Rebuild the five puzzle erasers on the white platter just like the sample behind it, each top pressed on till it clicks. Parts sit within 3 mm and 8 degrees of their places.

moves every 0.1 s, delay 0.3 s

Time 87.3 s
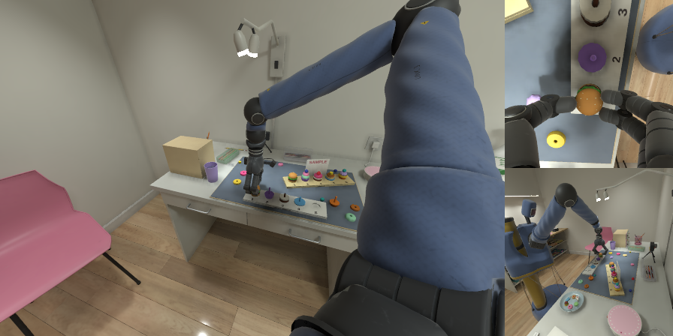C531 R503621400500600500468500405034t500470659i515527661m485527660e593481367 E463531

hold
R499497499
R500493499
R500489499t500501500
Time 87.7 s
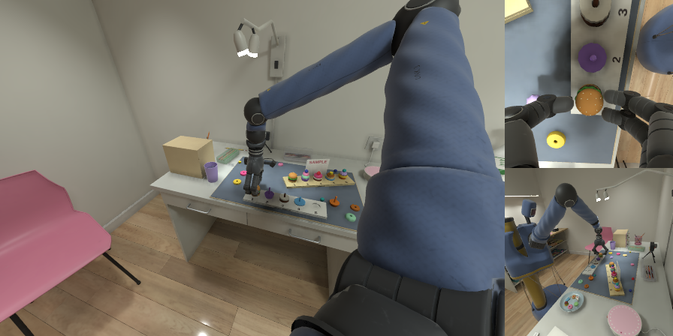C531 R503622400500600500468500405043t500466659i515531661m485531660e593481367 E463531

R500486498
R499486498
R499490499
R500496499
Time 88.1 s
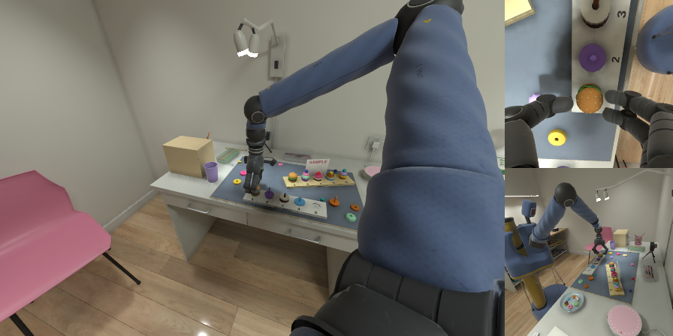C531 R503619400500600500468500405044t500466659i515532661m485532660e594480366 E463531

hold
hold
Rt500505500i500495500m500496500
Rt500506500m500495500
